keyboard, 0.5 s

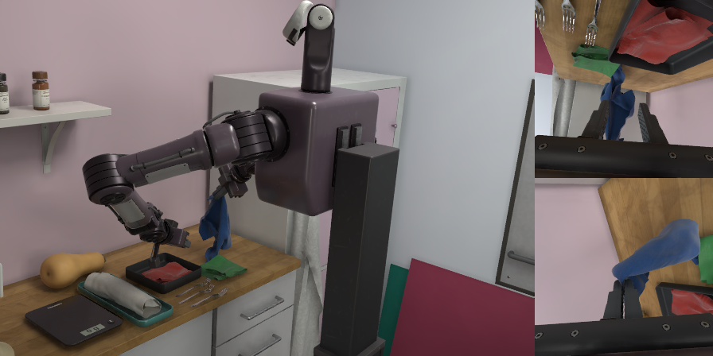R -131 594 1843, -55 70 45, 42 70 -58, 2. L -222 685 1638, 28 53 80, -94 -1 33, 39. Base. Camera 1708, 2 27 96, 100 -6 0

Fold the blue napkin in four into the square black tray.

L> f1 w1
